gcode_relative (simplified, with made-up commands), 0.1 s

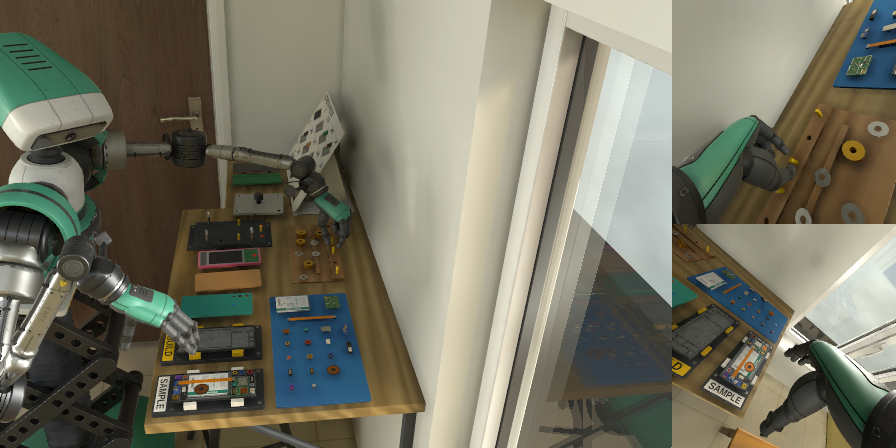R 322 -435 1029, 0 0 -100, 100 0 0, 96, tips 15 -12 123, 21 106 124, 4 106 125, -13 107 122, -28 104 102. L 715 105 896, 1 -2 -100, -82 57 -1, 8, tips 15 -30 124, 15 -63 125, 6 -44 74, -10 -40 66, -22 -39 60. Base. Camera 495 -1339 1761, 13 87 -48, 99 -14 3

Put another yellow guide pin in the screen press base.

T2 G91 G1 X0.0 Y-0.3 Z-3.3 A0.0 B0.0 C0.0 S7.5
